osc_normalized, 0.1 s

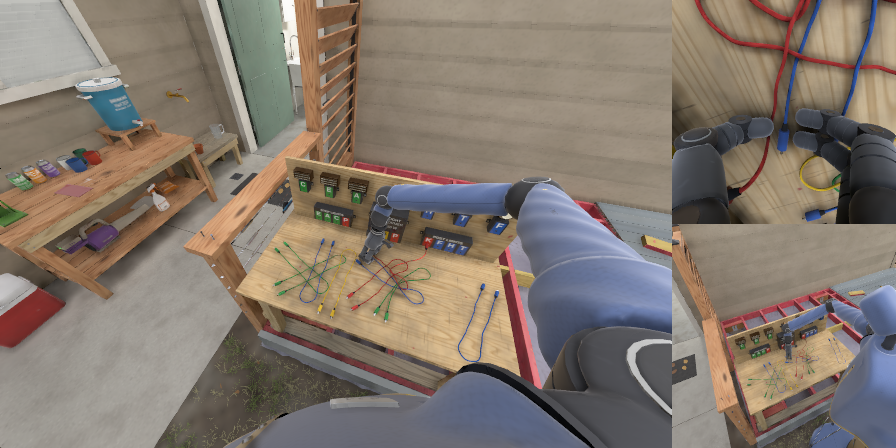R 735 -332 9, -1 3 -100, -57 82 3, 24, tips 0 -24 159, 15 23 160, -15 22 160. Camera 137 -25 913, 68 -15 -72, -21 -98 0

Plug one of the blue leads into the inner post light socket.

[0.013, 0.000, 0.001, 0.000, 0.000, 0.000, 0.68, 0.000, 0.000, 0.000, 0.000, 0.000, 0.000, 0.000, 0.000, 0.000]
